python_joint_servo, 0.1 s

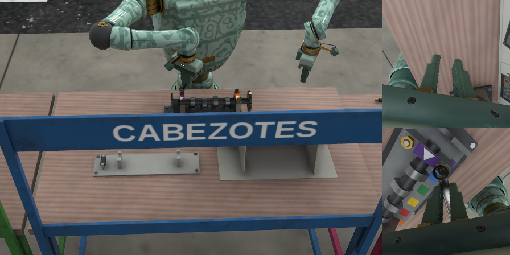R joints 107 49 -100 130 -115 100 104, 359 -177 157, -4 2 -100, -82 -57 3, 11. L joints 123 43 -120 97 -99 91 -114, 504 245 184, -1 -1 -100, 71 -70 0, 20. Torso joints 332. Base. Camera 1720 -679 1359, -66 25 -70, 35 94 1
right.servo_j([1.864, 0.854, -1.743, 2.263, -2.010, 1.753, 1.812])
right.gripper.move(0.011)
left.servo_j([2.138, 0.744, -2.098, 1.692, -1.724, 1.581, -1.996])
left.gripper.move(0.020)
torso.move(0.332)
base.move(0.000, 0.000, 0.000)

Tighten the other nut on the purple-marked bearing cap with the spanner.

right.servo_j([1.840, 0.865, -1.728, 2.205, -1.933, 1.750, 1.738])
right.gripper.move(0.000)
left.servo_j([2.139, 0.745, -2.098, 1.693, -1.725, 1.581, -1.995])
